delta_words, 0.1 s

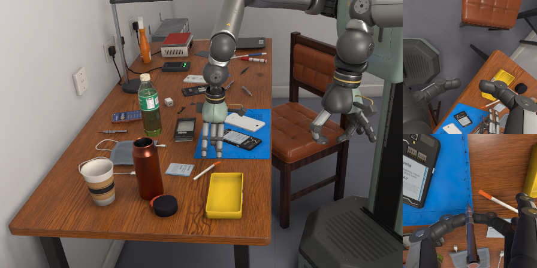R -14 705 1188, -8 100 2, -15 1 -99, 5, tips 0 -13 129, 23 81 144, 0 10 131, -23 81 144. L 266 552 885, -17 98 -8, -91 -18 -37, 26, tips 0 23 129, 23 -102 129, 0 -21 131, -23 -102 129. Base. Camera 770, -4 49 87, 100 8 0

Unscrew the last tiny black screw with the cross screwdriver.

R right 0 tipaway 0 close 5t500521483i500501500m500467467r500501500 L right 0 open 1t500501500i500500500m500500500 B500500500
